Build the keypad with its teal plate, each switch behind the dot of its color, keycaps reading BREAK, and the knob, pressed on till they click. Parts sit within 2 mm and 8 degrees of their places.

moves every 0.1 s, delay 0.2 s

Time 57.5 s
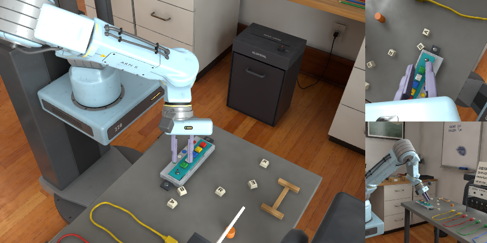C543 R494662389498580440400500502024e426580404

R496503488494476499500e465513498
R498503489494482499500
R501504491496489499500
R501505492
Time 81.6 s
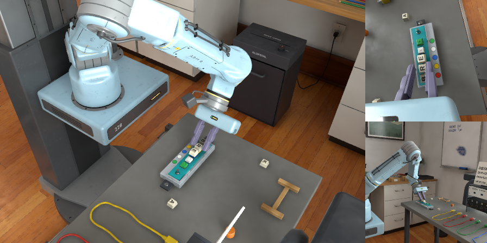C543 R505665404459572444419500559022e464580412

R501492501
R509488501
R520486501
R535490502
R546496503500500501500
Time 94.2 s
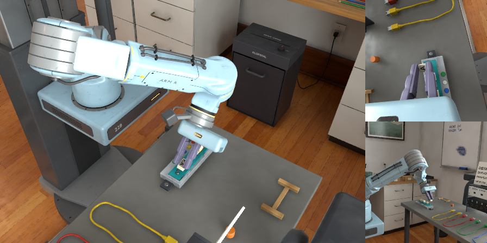C543 R496660388459573445420501560015e444592396

R502508506
R500506500
hold
hold
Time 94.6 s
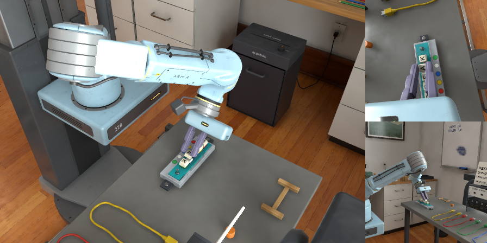C543 R499663396460573445419500558015e449595396

R500500500
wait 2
R500501500
R500502500
R500504500
R500505500
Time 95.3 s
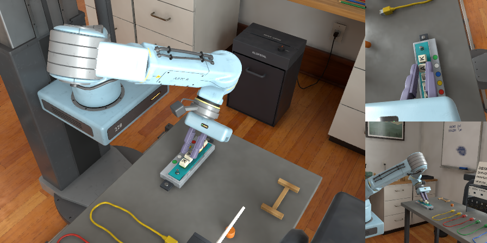C543 R499664396460573445419500559015e450595395

R500505500
R500504500
R500506500
R500508500
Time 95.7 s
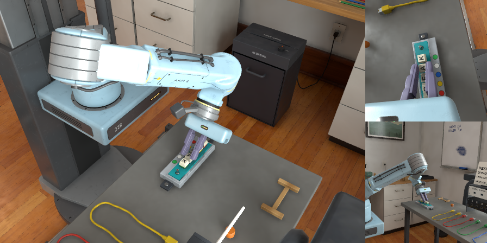C543 R499665396460573444419501559015e450596395

R500509500
R500510500
hold
hold
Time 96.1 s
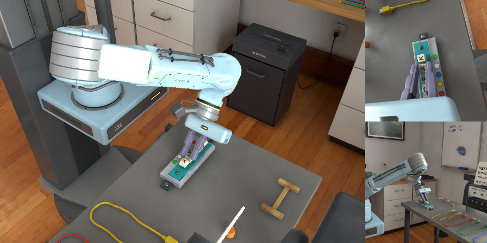C543 R499665396460572443419502559015e451596395

R500508500
R500505500
R500503500
R500502500
R500501501
hold
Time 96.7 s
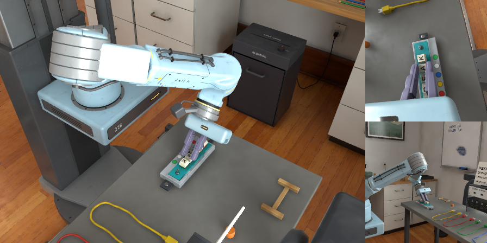C543 R499665396460573444419501559015e450596395

R500500501
R500500501501500501510
R500500501500500501507
R500500500500500500500
hold
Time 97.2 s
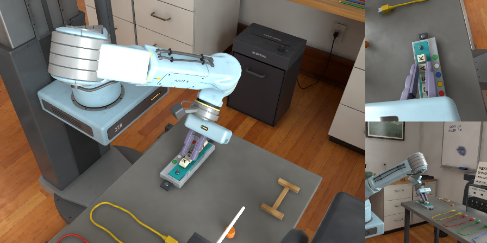C543 R499665396460573445419500559016e450596395

hold
hold
hold
R500497501
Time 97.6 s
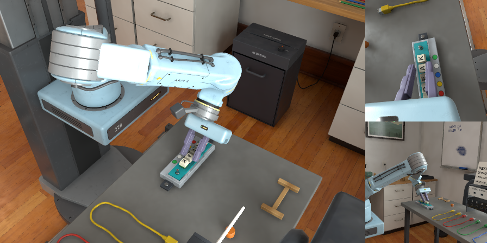C543 R499665396460573445419500559022e450596395

R500493500500499500505
R504488492500496500500
R509486482500493500500e492493502
R516490471500488499500e491499499
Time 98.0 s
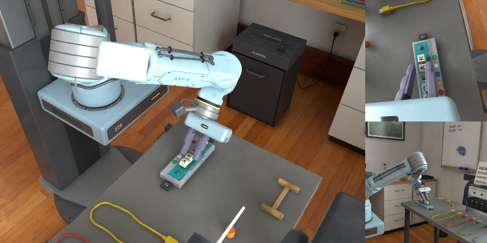C543 R499664396460573444419500558024e450594396

R522495462500484499500e492504496
R524499459499482500500e495507495
R525501458498482500500e496509494
R525502456497482500500e498512493
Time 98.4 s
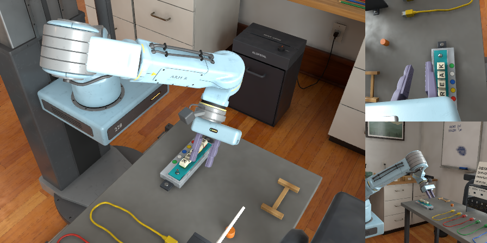C543 R504659387469573440412500547027e447593396

R524504457497483501500e497515491
R518509462497486501500
R512513469497490500500
R506512481498494500500
